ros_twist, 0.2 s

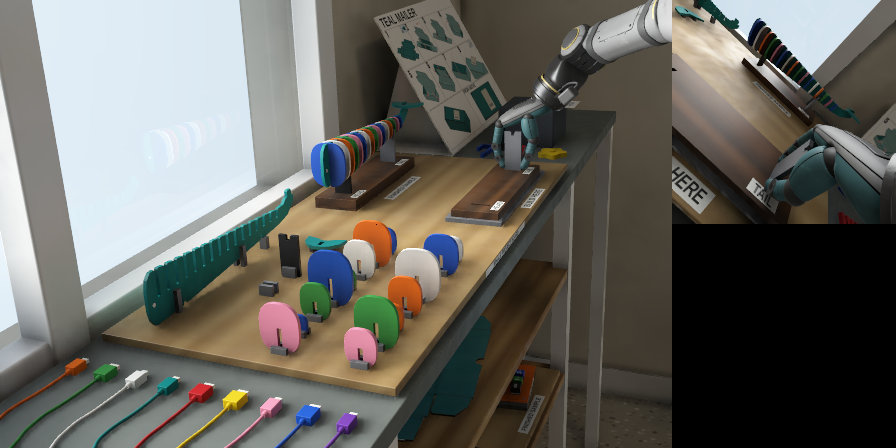R 491 -383 43, 1 9 -100, 100 0 1, 13, tips 13 22 104, 13 57 105, 5 38 53. Base. Camera 131 1017 457, 42 -84 -34, -90 -43 -6

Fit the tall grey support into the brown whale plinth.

twist: {linear: {x: 0.001, y: -0.002, z: 0.008}, angular: {x: 0.00, y: 0.00, z: 0.00}}
gripper: {position: 0.000}
thumb: {thumb_x: -0.005, thumb_y: -0.063, thumb_z: 0.016}
index: {index_x: -0.007, index_y: 0.062, index_z: 0.017}
middle: {middle_x: 0.000, middle_y: 0.000, middle_z: 0.000}
cmd_vel: {linear: {x: 0.000, y: 0.000}, angular: {z: 0.00}}
